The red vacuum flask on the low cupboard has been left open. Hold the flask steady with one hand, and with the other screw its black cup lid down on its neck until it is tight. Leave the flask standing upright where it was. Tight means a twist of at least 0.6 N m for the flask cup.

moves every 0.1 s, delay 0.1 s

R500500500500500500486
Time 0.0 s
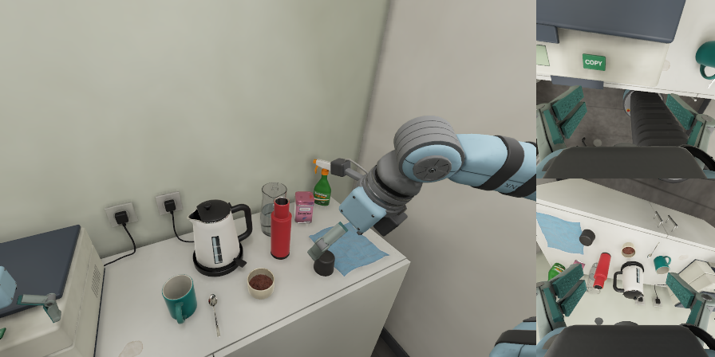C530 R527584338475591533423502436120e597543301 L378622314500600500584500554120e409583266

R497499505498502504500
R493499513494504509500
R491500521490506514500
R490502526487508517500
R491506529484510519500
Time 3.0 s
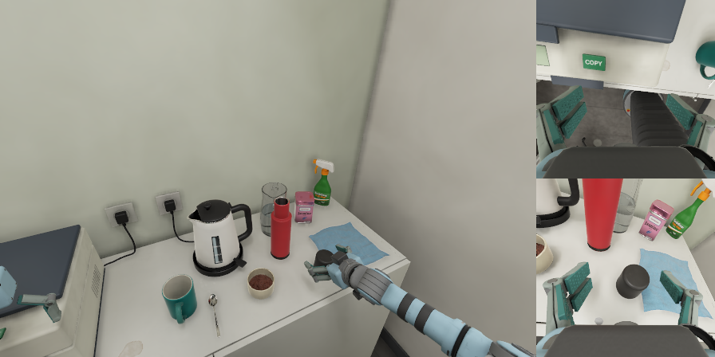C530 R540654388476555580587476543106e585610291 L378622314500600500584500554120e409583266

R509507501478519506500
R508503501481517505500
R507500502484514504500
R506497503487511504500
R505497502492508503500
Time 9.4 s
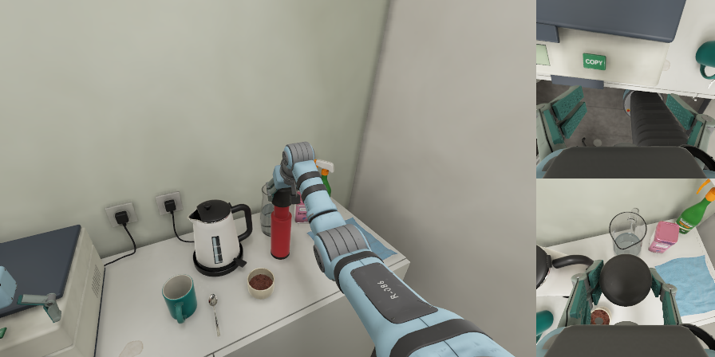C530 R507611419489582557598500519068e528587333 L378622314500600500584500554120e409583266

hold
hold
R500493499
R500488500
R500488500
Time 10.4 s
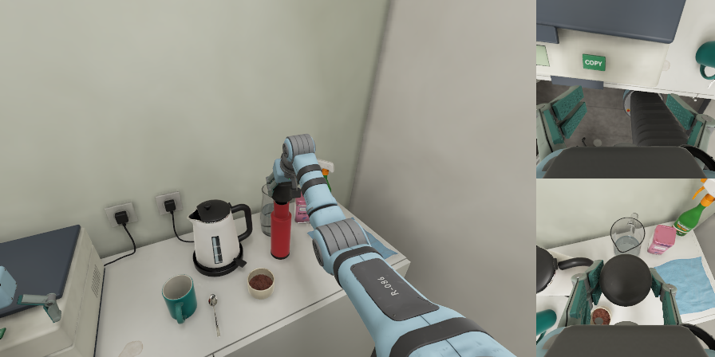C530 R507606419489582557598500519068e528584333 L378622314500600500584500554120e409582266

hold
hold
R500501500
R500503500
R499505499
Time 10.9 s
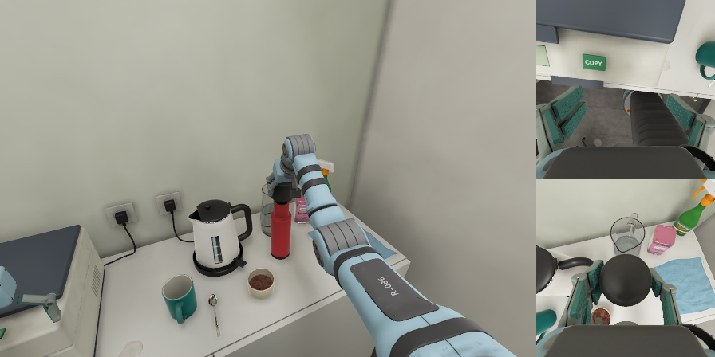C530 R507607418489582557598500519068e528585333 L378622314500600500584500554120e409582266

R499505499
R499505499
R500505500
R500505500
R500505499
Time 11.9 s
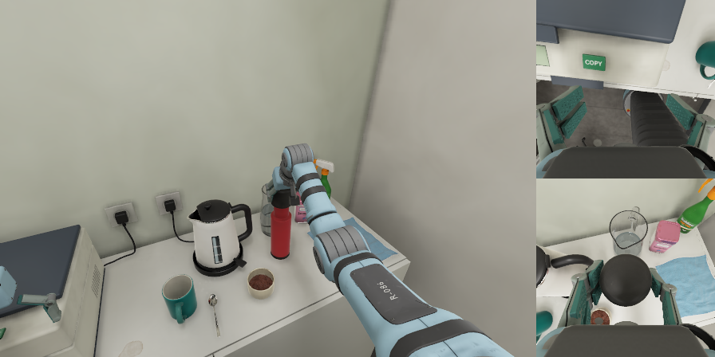C530 R507613418489582556598500519068e528588332 L378622314500600500584500554120e409582266

R501505500
R501505500
R500505500
R500505499
R500505499
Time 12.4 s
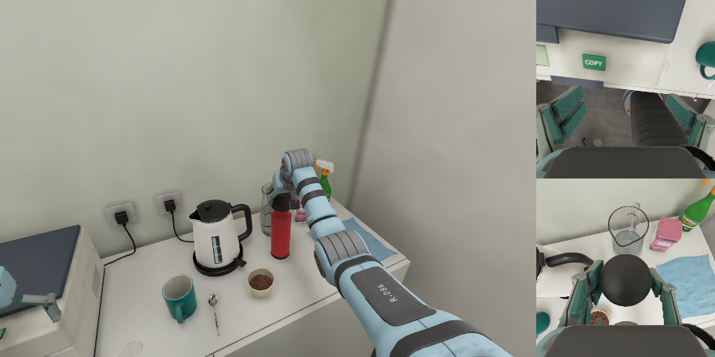C530 R507616418489582557598500519068e529589331 L378622314500600500584500554120e409582266

R500505500
R500505500
R500505499
R500505499
R500505500
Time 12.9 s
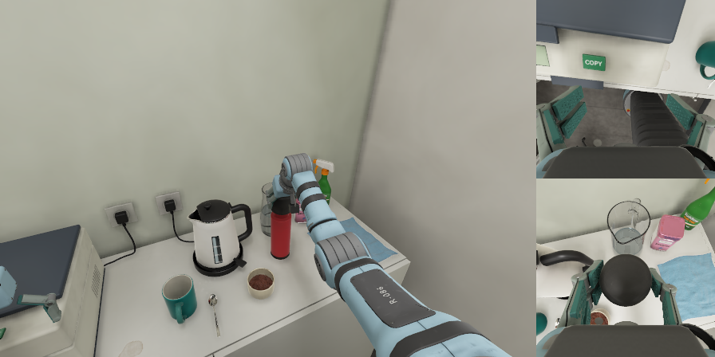C530 R507619418489582557598500519068e529591331 L378622314500600500584500554120e409582266

R500505500
R500505500
R500505499
R500505499
R500505500
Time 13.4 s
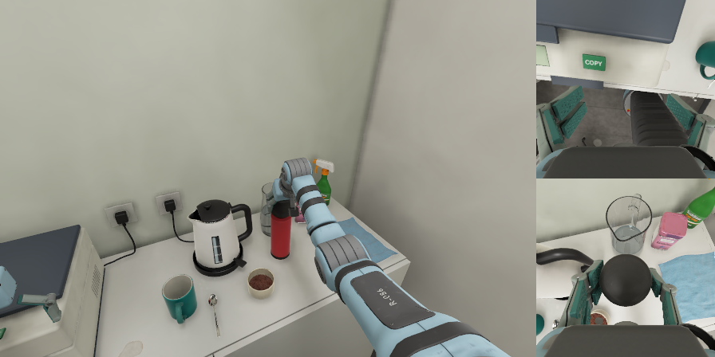C530 R507622418489582556598500519068e529592330 L378622314500600500584500554120e409582266

R500505500
R500500500
hold
hold
hold
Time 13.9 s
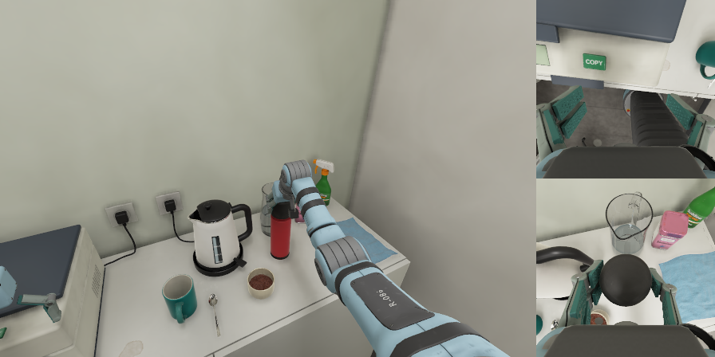C530 R507623418489582557598500519068e529593330 L378622314500600500584500554120e409583266

hold
hold
R500500500500500500534
hold
hold
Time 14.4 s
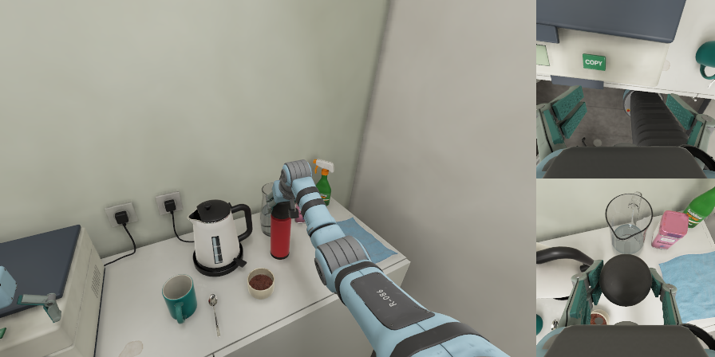C530 R507623418489582557598500519069e529593330 L378622314500600500584500554120e409582266

hold
hold
hold
R500500499501500500518
R501502498504500501500
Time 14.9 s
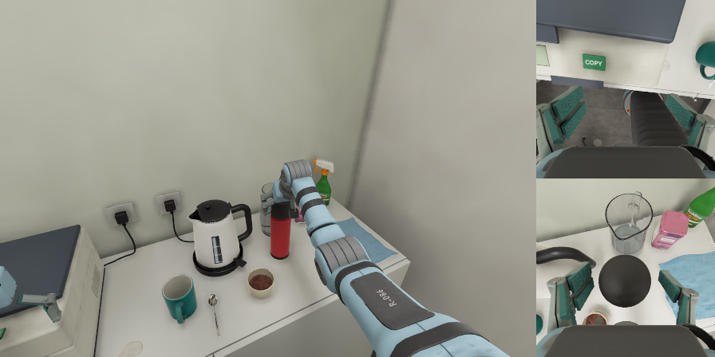C530 R507623418489582556598500519102e529593330 L378622314500600500584500554120e409582266

R501504497507499502500
R501505496509499502500
R502507495512499502500
R502508494514499503500
R502510493515498504500
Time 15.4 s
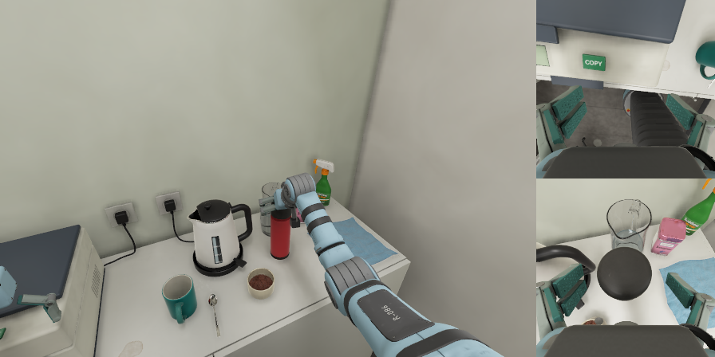C530 R507625417486572568598500520120e535603324 L378622314500600500584500554120e409582266

R502514495516498504500
R501518497517498504500
R500524500516498504500
R499529504515498503500
R498532507511498503500
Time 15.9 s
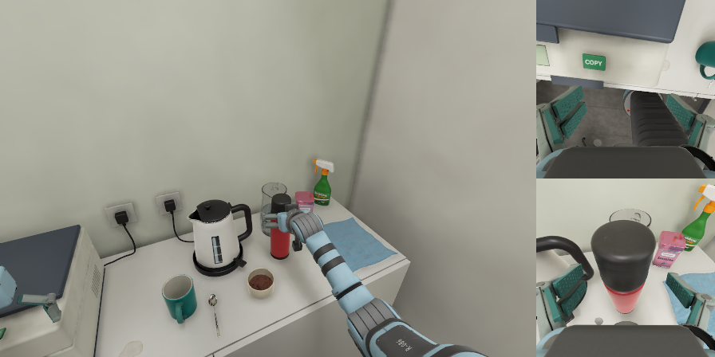C530 R508634415479549585597500523120e544617312 L378622314500600500584500554120e409582266

R497530508507499502500
R497526508
R498519506501500500500
R499510503
hold
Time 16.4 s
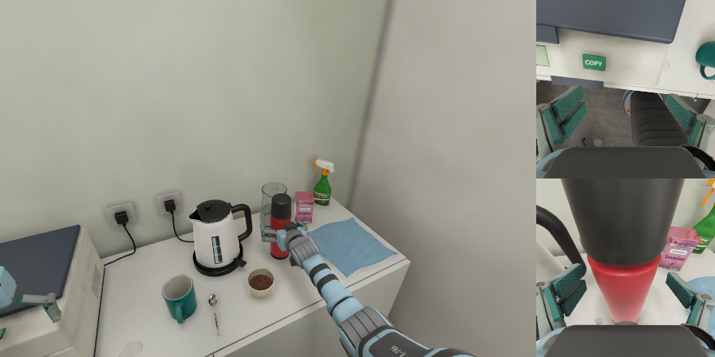C530 R507649419476537590597500525120e539618311 L378622314500600500584500554120e409583266

hold
R500500500500500500460
R500500500500500500460
R500500500500500500460
R500500500500500500460
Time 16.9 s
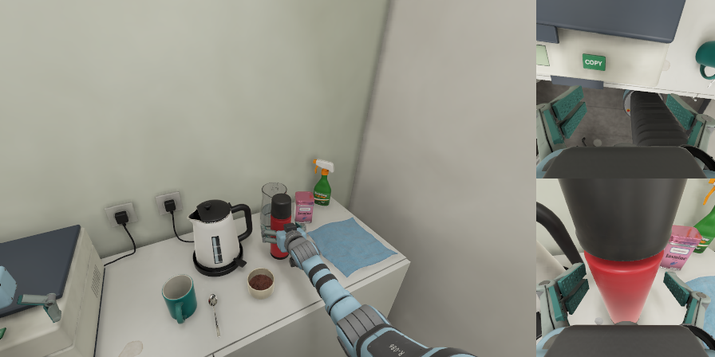C530 R506649419477537590597500525108e538618311 L378622314500600500584500554120e409582266

R500500500500500500460
R501500500500500500460
R501500500500500500490
R500500500500500500490
R500500500500500500490
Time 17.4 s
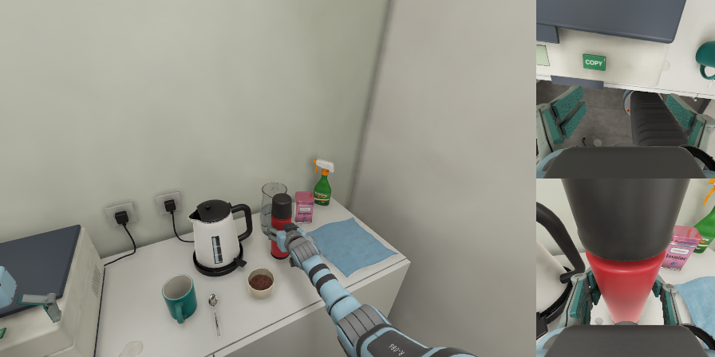C530 R507649419477537590597500525068e539618311 L378622314500600500584500554120e409582266

R500497500
R500493500
R500487500
R500483499
R500477499
R500474499
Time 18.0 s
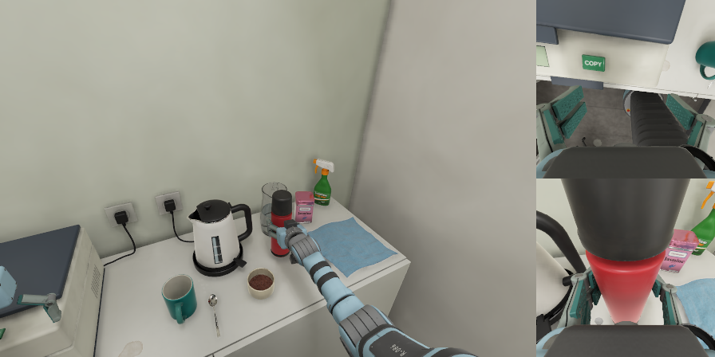C530 R506645419477538590597500525068e540618311 L378622314500600500584500554120e409582266

R500476500
R500479500
R500486500
R500493500
hold
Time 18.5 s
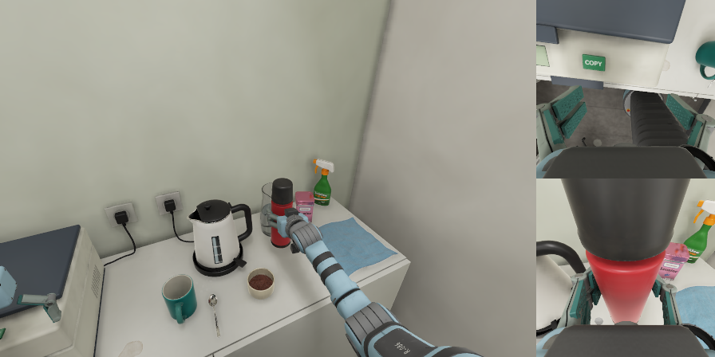C530 R507634419477538590597500525068e542617312 L378622314500600500584500554120e409582266

hold
L500499500500499500500
L501496502501494500500
L503493504502489500500
L504491507502484499500
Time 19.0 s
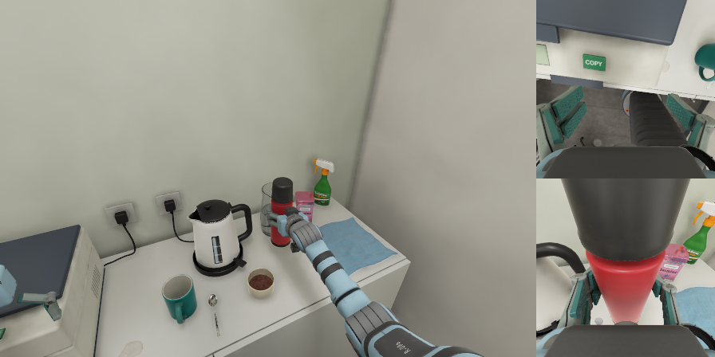C530 R507634419476537590597500525068e543617312 L378621315500600500582500557120e409582266

L505489508502480499500
L505485510503476499500
L506484511504473498484
L507483511504473498500
R499498498 L507483511503472497500
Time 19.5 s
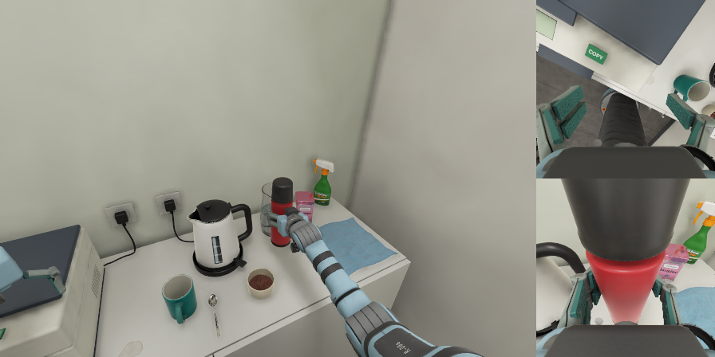C530 R507634419476537590597500525068e542617312 L381615320501600505552495585118e410577268

R496494490500497499500 L508482511503471497500
R493490481501494499500 L508482510503472497500
R489487473502491499500 L508482510504472496500
R485484468502489499500 L508482509504472496500
R479482462502486499500 L508482509503472496500
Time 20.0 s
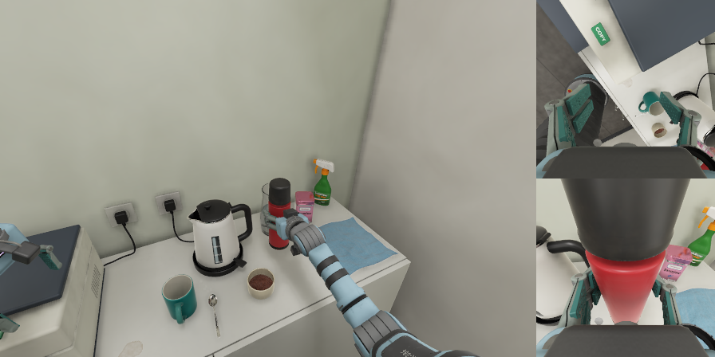C530 R503630412470537588595498532068e547620308 L385605326502599512500488599104e412570270

R474481459502484499500 L508483509503472495500
R470481457503482499500 L508482509503472495500
R467482458503481498500 L508483508503472495500
R464482459503481498500 L509482508503472494500
R461483460503480498500 L510482508503472493500
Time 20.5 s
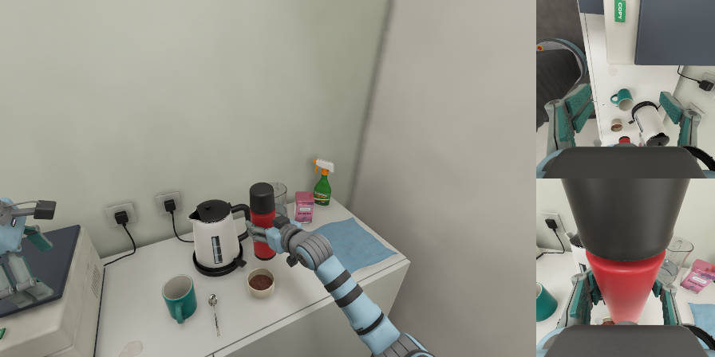C530 R489621390448534578582493557068e553623301 L390596331503598518448486584104e414563272

R458486462502480498500 L509482507502473494500
R456487464502480498500 L509482507502473494500
R454489468503480498500 L510483507502473493500
R452490469503480497500 L510482507502473492500
R450492471503481497500 L509482506502473492500
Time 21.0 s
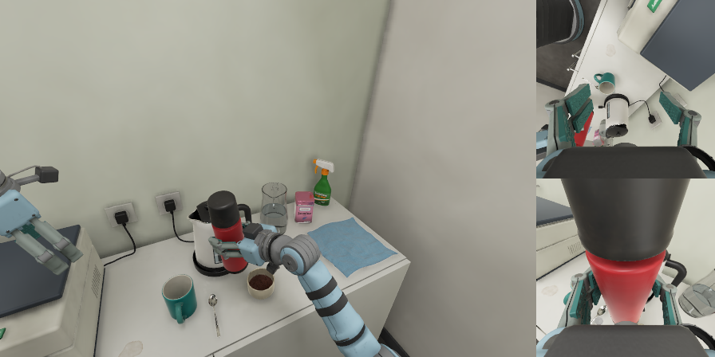C530 R466614371426534558557486581068e541627298 L396586336504597523411493545104e416556273

R449494474502481498500 L509484505502474493500
R448495477502481497500 L509485504502477493500
R448496479503482497500 L508487503501481494500
R448498481503483497500 L506490502501485495500
R447499483502483497500 L505492502501488496500
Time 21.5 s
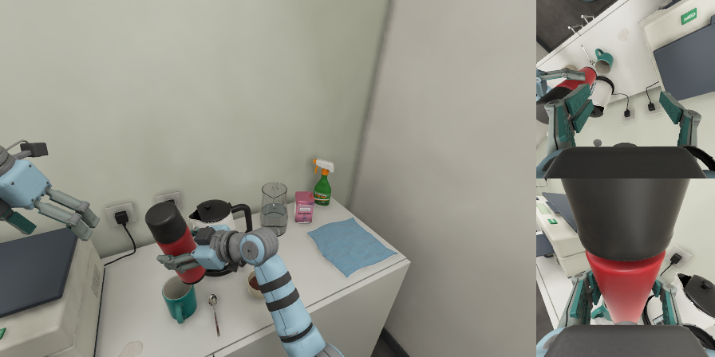C530 R438612358413537532525478594068e515624298 L401578339505596528400505501104e419549273

R449500486502484497500
R452500488502486497500 L501498500500498499500
R459500491502489497500
R466501493502491498500
R474501495502492499500
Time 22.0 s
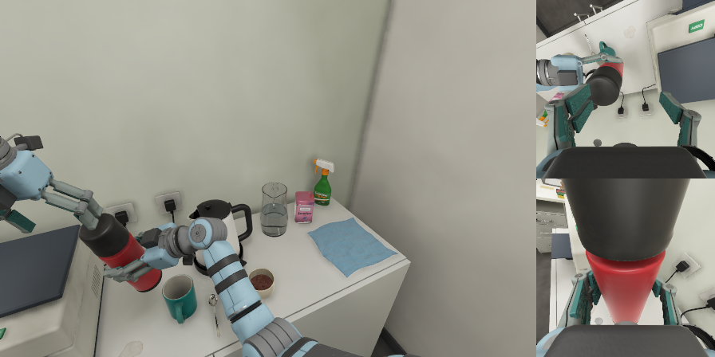C530 R411613352410542509497474596068e497610302 L402575339505596529401509489104e420547273

R481500496502494499500
R491499497
hold
R500498499500500500500
hold
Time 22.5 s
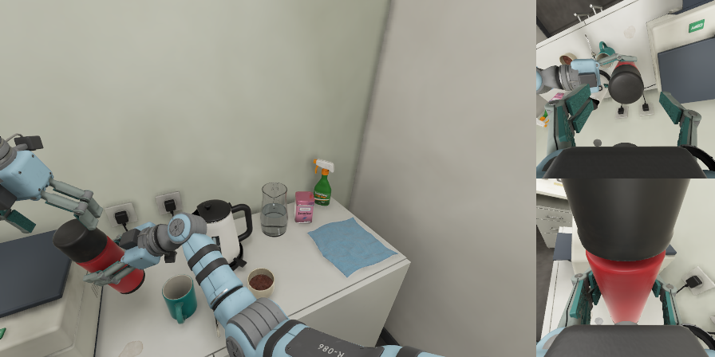C530 R402614351410543502488471595068e492603305 L402575339505596529401509489104e419547273

hold
hold
hold
hold
L501499498
hold
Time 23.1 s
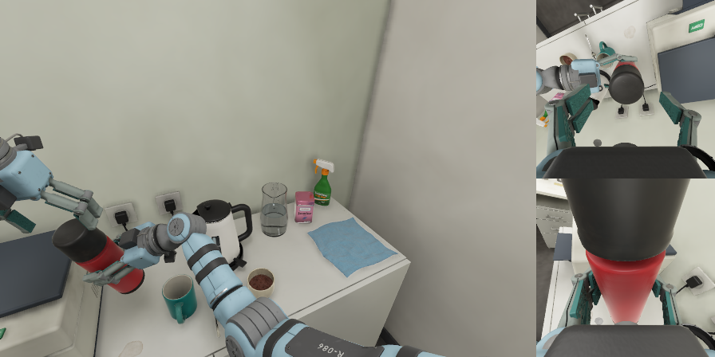C530 R402614351410544502488472595068e491603305 L402575339505596529401509489104e419547273

hold
hold
L501509502
L501518505
L501522507
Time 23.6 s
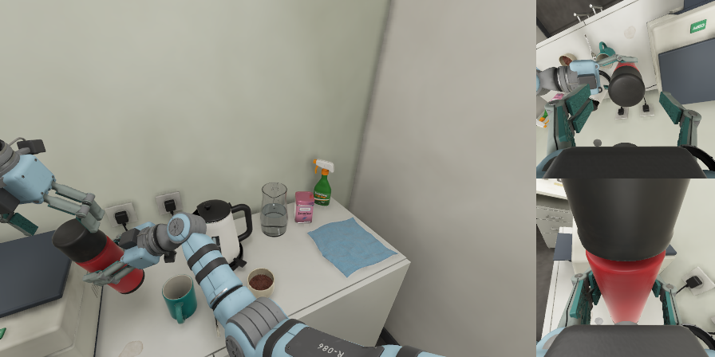C530 R402614351410544502488472595068e491603305 L402578340505596529401509489104e419550273

L502524507
L502521506501500500500
L501515505
L501508502
hold
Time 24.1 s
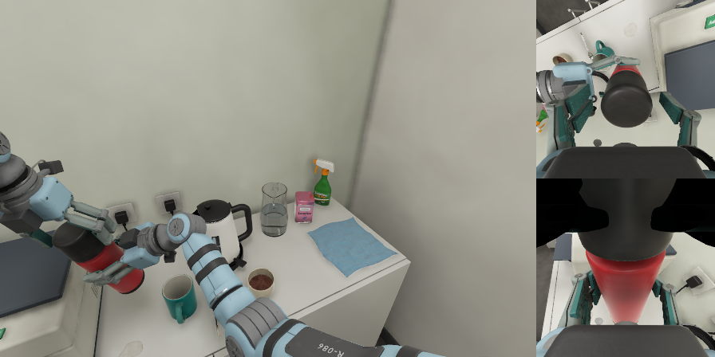C530 R402614350410544502488472595068e491603305 L403589343506595529401509489104e420557274

hold
L500499499500500500460
L500499499500500500460
L501499500500500501460
L501499500500500501460
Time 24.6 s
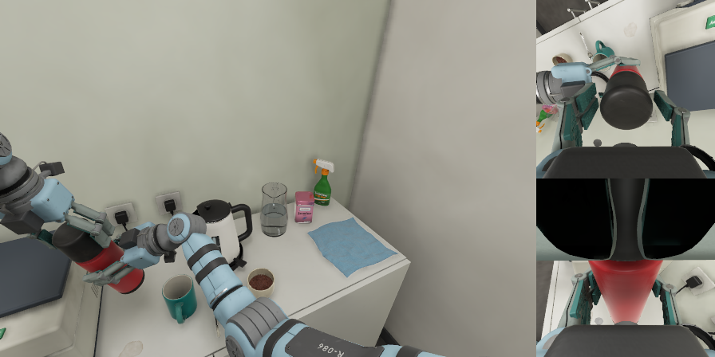C530 R402614351410544502488472595068e491603305 L403589343505595530401509489080e420557275

L500499499500500500460
L500500499500500499490
L501500499500500500490
L501500499500500500490
hold
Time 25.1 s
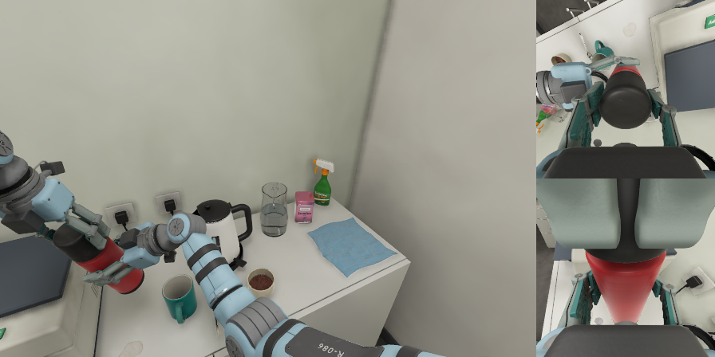C530 R402614351410543502488472595068e491603305 L403589343505595530401508489067e420558275

hold
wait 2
L500500499501520506500
L501500499502541512500
L501500499502547514500
L501500500502546514500
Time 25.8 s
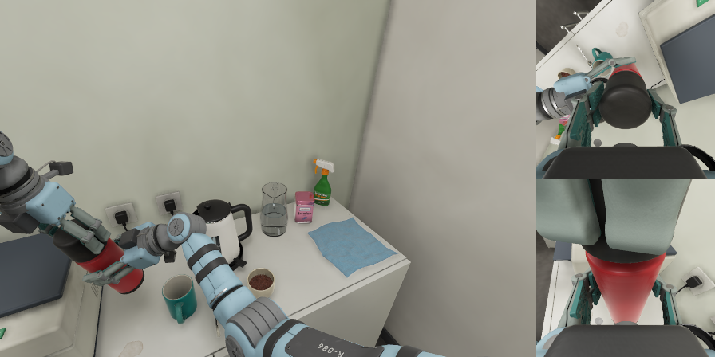C530 R402614351410544502488472595068e491603305 L403589343505595530402499520067e420558275

L501500500503546514500
L500499499503547514500
L500499499503547514500
L500499500503547514500
L501499500503547514500
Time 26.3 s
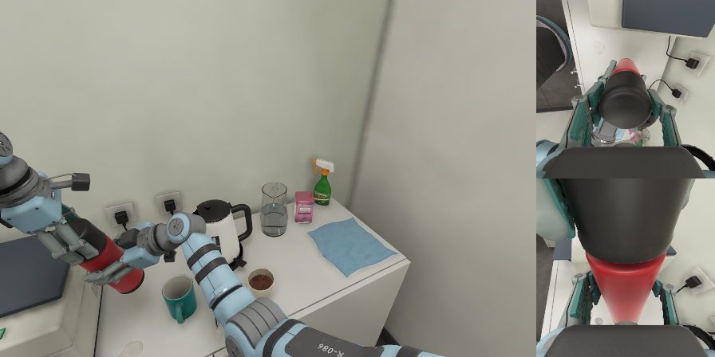C530 R402613351410544502488471595068e491603305 L403589343505595529458475587067e420558275

R501499499499500501500 L501499500503547514500
L501499500503546514500
L501499500503546514500
L500499500503547514500
L500499500503547514500
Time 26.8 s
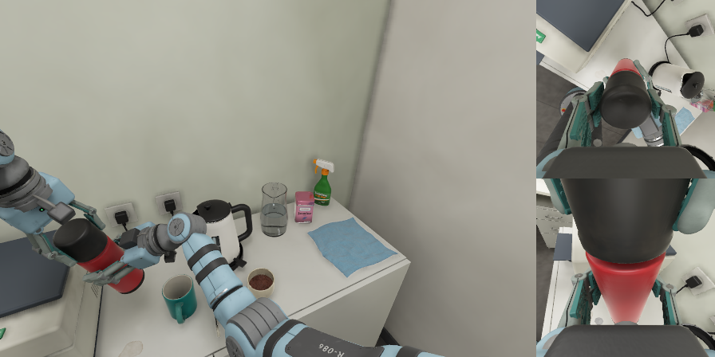C530 R402613351410543502488472595068e491603305 L403589343505596529549473583067e420557275

L500499500503546513500
L501499500503547514500
L501499500504547514500
L501499500503548514500
L500498500503548514500
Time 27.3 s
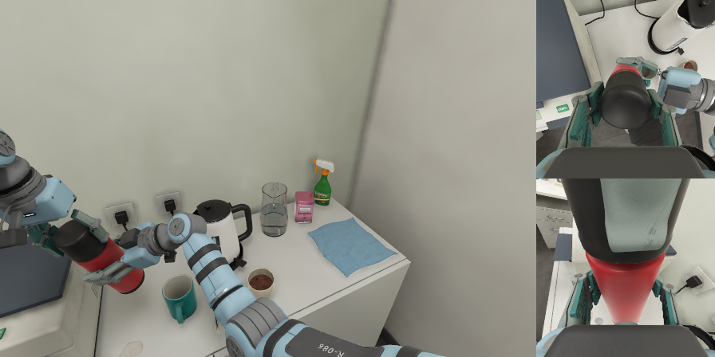C530 R402613351410543502488472595068e491603305 L403589343504596529599492511067e421558275

L501498500503547513500
L501499499503547513500
L501498499503545513500
L501499499503537510500
L501498500502527507500
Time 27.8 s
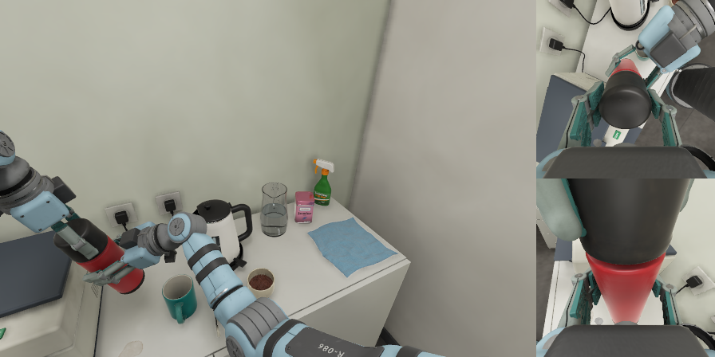C530 R402613350410543501488472595068e491603305 L403589343504596529569518430067e421558275

L501498500501523506500
L501498499501522506500
L501498499502521505500
L501499499502522505500
L501498499501522506500
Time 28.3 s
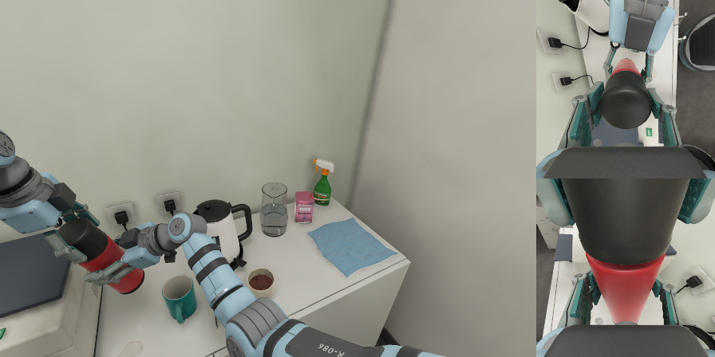C530 R402613351410543502488472595068e491603305 L403589343505595529527527408067e420558275

L501498499501522506500
L501498499502521506500
R500500500 L501498499502521506500
L500498499501521505500
L500498499501522506500
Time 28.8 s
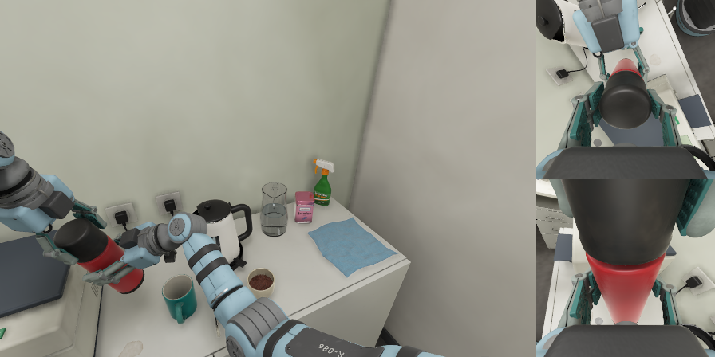C530 R402613350410543501488472595068e491603305 L403589343504595530484530406067e421559275

L501498499501522506500
L501498499501521506500
L501498499501521506500
L501498499501521506500
L501498498501522506500
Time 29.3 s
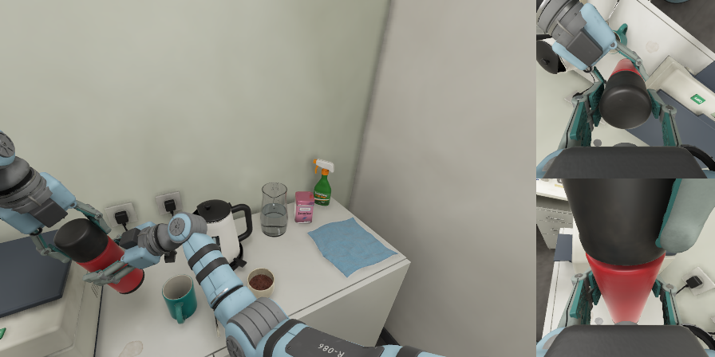C530 R402613351410543501488472595068e491603305 L403590344505595529444527422067e420558275

L500498498501522506500
L500498498501521506500
L500498499501519506500
L501498499501512503500
L501498499500504501500
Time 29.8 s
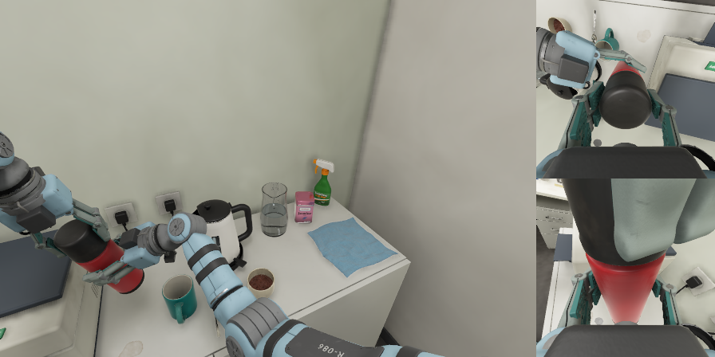C530 R402613351410543502488472595068e491603305 L403590344505595530415519451067e420558275

hold
hold
L501497498500500499517
hold
L500498499500500500500
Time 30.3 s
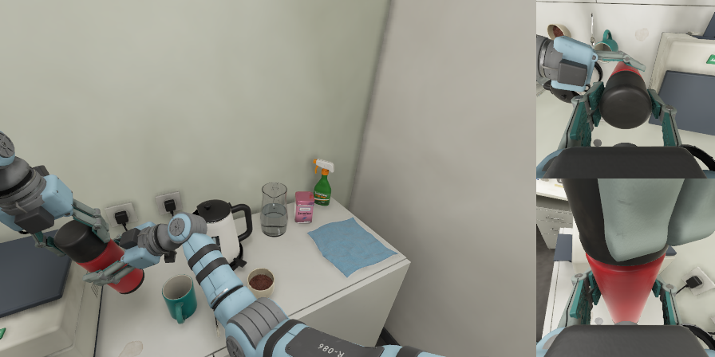C530 R402613351410543502488472595068e491603305 L403589343505595529413519454069e420557275

hold
L501500499500496499500
L501500499499478493500
L500500500498459487500
L500500499497451485500
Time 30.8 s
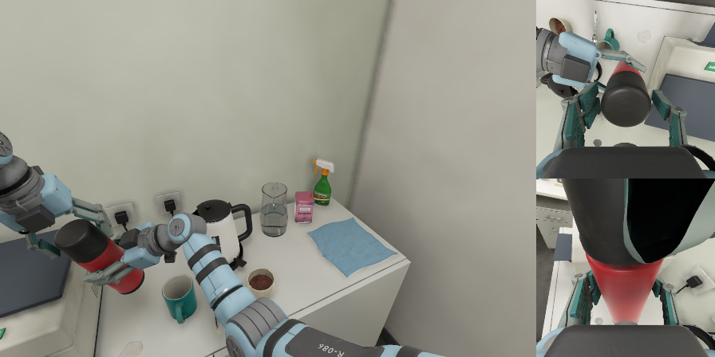C530 R402614351410543501488472595068e491603305 L403589343505595530422522442084e420558275

L501499499497449484500
L501499499498450484500
L500500499498449485500
L500500500497449484500
L501499500497449484500
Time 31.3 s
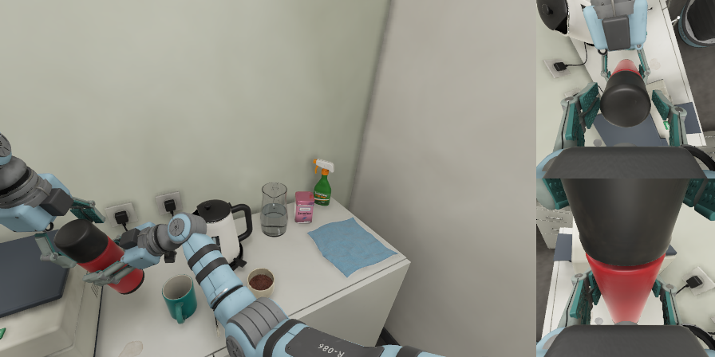C530 R402614351410543501488472595068e491603305 L403589343505595530511529405084e420558275

L501499499497448484500
L501500499498453485500
L500500499499472491500
L500500499499491497500
hold
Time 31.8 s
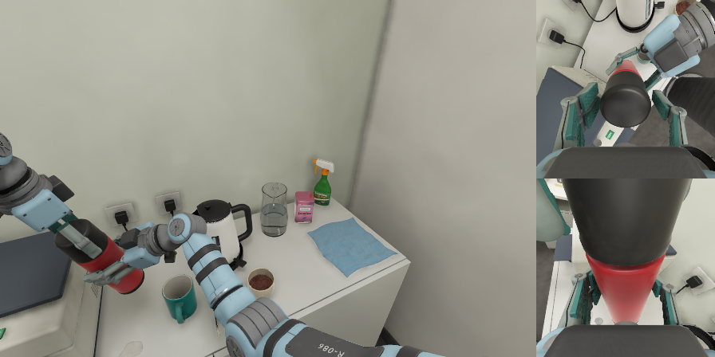C530 R402614351410543501488472595068e491603305 L403589343505595530583512446084e420558275

L501499500500500500460
L501499500500500500460
L501499499500500500460
L501499499500501500460
L500500499500501500490
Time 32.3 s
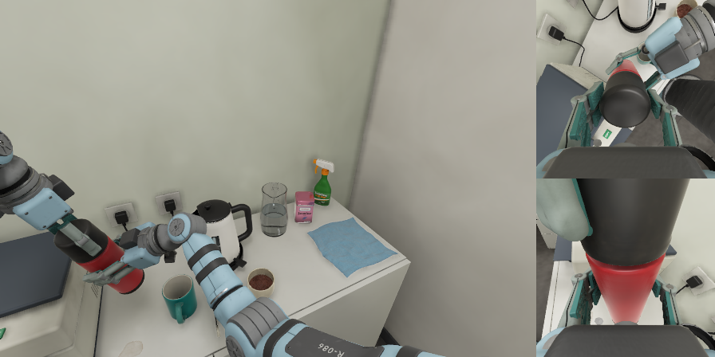C530 R402614351410543501488472595068e491603305 L403589343506595529584511448067e420557275

L500500499500500500490
L500500499500501501490
L501499499501509503500
L501499499501517506500
L501500500501521507500
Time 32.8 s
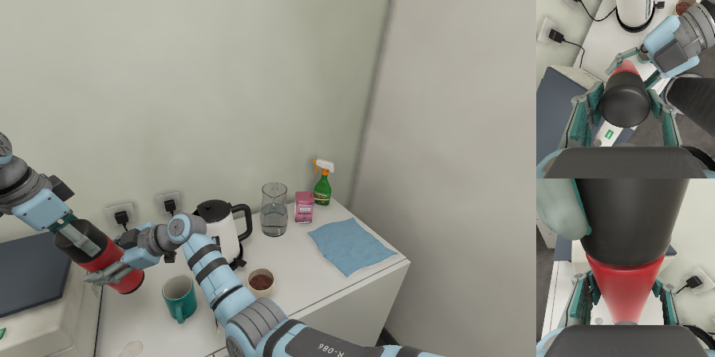C530 R402614351410543502488472595068e491603305 L403589343506595530581513442067e420558275

L500500500501522507500
L500499500502521507500
R501499499500499500500 L501500499500498500500
hold
L500499500
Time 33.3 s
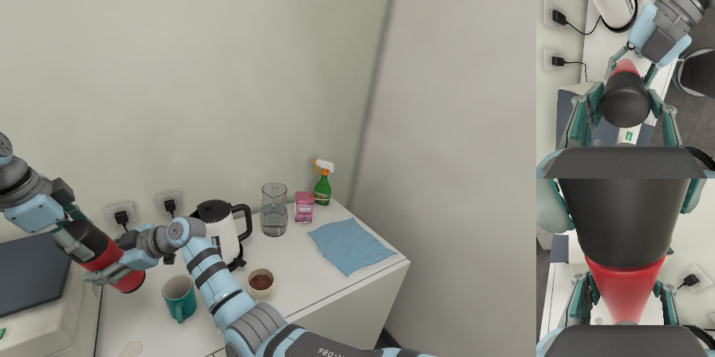C530 R402614351409542504491472595068e491604304 L403589343506595529564519426067e420558275

L500499500500500500500
R501499499
hold
L500500499500503501500
L500500499500506502500
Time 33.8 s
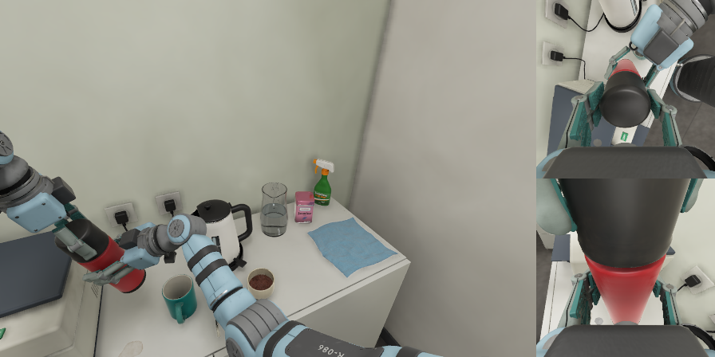C530 R402614351410543503490472595068e491603304 L403589343506595529566518427067e420557275

L500499499501507503500
L500499499501508503500
L500500500500508503500
L500499499500510503500
R501498499500499500500 L501499499500499500500
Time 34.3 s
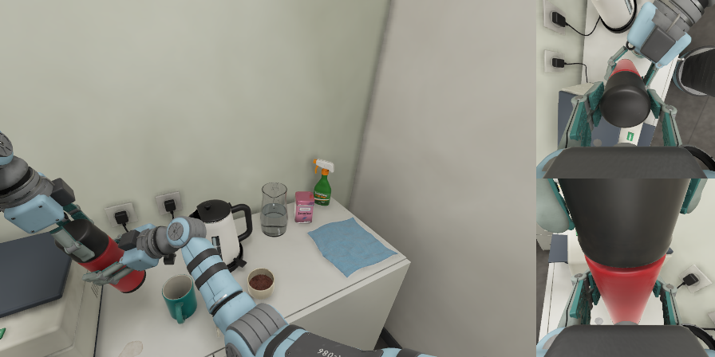C530 R402614351409542506493471596068e491605303 L403589344506595529558521421067e420557275

R501499499
hold
hold
hold
L500499499501503501500
